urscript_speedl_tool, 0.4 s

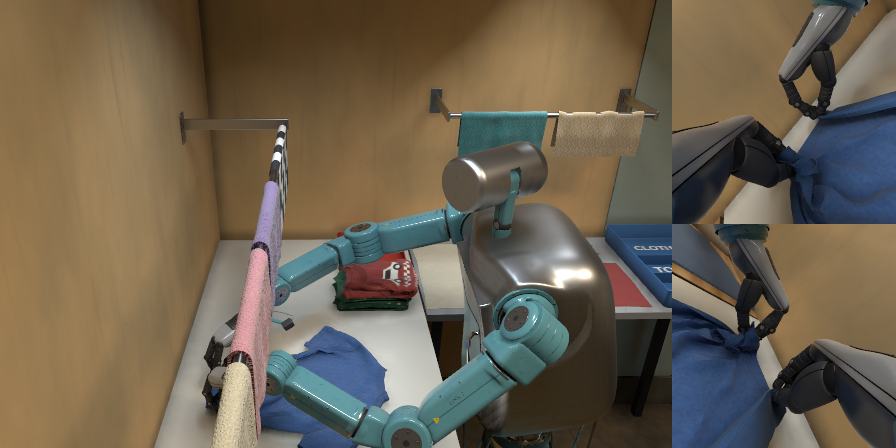R -268 943 1126, -27 95 -14, -71 -30 -64, 0, tips 16 42 123, 21 54 125, 4 52 124. L -250 953 1021, -25 96 17, 89 29 -35, 0, tips 13 -43 124, 26 -47 125, 4 -53 126. Base. Camera 986, 0 45 89, 100 0 0

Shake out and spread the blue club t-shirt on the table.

speedl(in_tool([0.011, 0.020, 0.017, -0.01, 0.01, 0.00]), a=5) # right
rq_move(255) # right
set_thumb([0.000, 0.000, 0.000]) # right
set_index([0.000, 0.000, 0.000]) # right
set_middle([0.000, 0.000, 0.000]) # right
speedl(in_tool([-0.023, 0.003, -0.024, 0.00, -0.06, -0.14]), a=5) # left
rq_move(255) # left
set_thumb([0.000, 0.000, 0.000]) # left
set_index([0.000, 0.000, 0.000]) # left
set_middle([0.000, 0.000, 0.000]) # left
set_base([0.000, 0.000, 0.000])
